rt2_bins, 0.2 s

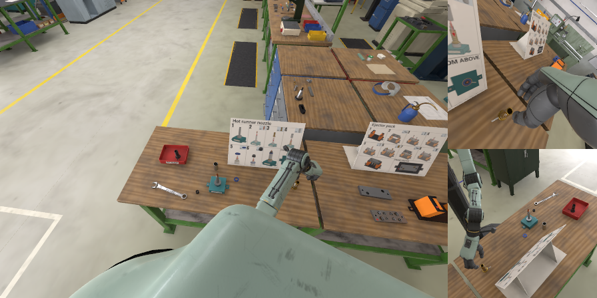R -94 -649 133, 0 0 -100, -77 -64 0, 40, tips 19 27 149, 31 86 150, 9 86 150, -13 49 79. Base. Head -62 52. Camera 65 -67 926, 29 -54 -79, -88 -47 0

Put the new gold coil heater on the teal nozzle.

0 129 129 117 128 128 128 165 128 128 128 128 128 128 128 128 128 128 128 128 128 128 128 128 128
